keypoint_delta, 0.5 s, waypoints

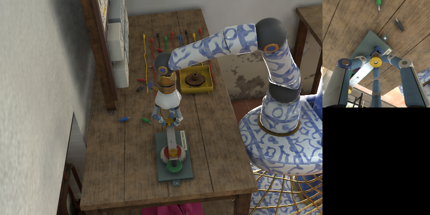R -45 925 951, -1 100 1, 97 1 24, 28, tips 0 -24 147, 19 11 147, -18 11 146. Base. Camera 1037, -6 67 74, 100 8 0

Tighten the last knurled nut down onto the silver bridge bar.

R499500500539501459461499544t500499499i504502500m496502500 B500500500
